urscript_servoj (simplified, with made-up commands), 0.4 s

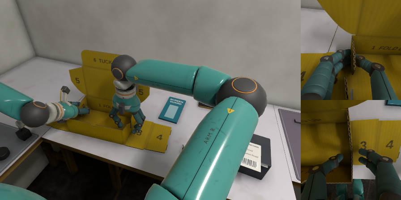R joints 128 60 -84 107 -79 83 -11, 499 -96 43, 3 2 -100, -9 -100 -2, 37, tips 0 -28 145, 12 27 147, -12 27 146. L joints 127 65 -105 132 -154 73 21, 572 108 29, 82 -10 -56, -11 -99 2, 0, tips 0 9 144, 12 -5 146, -12 -4 146. Torso joints 321. Base. Camera 45 -250 537, 77 13 -62, 18 -98 2
right: servoj([2.2279, 1.0545, -1.4683, 1.8634, -1.3786, 1.4488, -0.1997])
right: rq_move(179)
right: set_thumb([0.000, -0.028, 0.145])
right: set_index([0.012, 0.027, 0.147])
right: set_middle([-0.012, 0.027, 0.146])
left: servoj([2.2152, 1.1346, -1.8286, 2.3104, -2.6834, 1.2794, 0.3584])
left: rq_move(255)
left: set_thumb([0.000, 0.009, 0.144])
left: set_index([0.012, -0.005, 0.146])
left: set_middle([-0.012, -0.004, 0.146])
set_torso([0.321])
set_base([0.000, 0.000, 0.0000])

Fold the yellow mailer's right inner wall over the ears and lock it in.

right: servoj([2.2450, 1.1944, -1.3739, 1.8970, -1.2987, 1.4459, -0.2762])
right: rq_move(175)
right: set_thumb([0.000, -0.029, 0.145])
right: set_index([0.012, 0.028, 0.147])
right: set_middle([-0.012, 0.028, 0.146])
left: servoj([2.1604, 1.1223, -1.8492, 2.3170, -2.8021, 1.3168, 0.4133])
left: rq_move(254)
left: set_thumb([0.000, -0.012, 0.132])
left: set_index([0.012, 0.011, 0.137])
left: set_middle([-0.012, 0.014, 0.136])
set_base([0.000, 0.000, -0.0001])
